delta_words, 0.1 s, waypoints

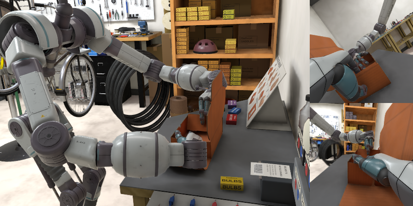R 75 591 1076, -29 78 55, 53 -35 77, 17, tips 88 108 107, 41 141 146, 8 150 155. L 191 537 1282, -17 87 -47, 33 50 80, 10, tips 23 -37 152, 23 -81 154, 8 -55 85. Base. Camera 591, -2 32 95, 100 6 0

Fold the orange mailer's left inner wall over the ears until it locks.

R left 2 down 15 tipaway 1 tipleft 2 open 3t502497502i501500500m500500500 L down 7 near 1 tipaway 11 cw 1 tipright 3 close 1t499499501i500502500m500500505 B500500499
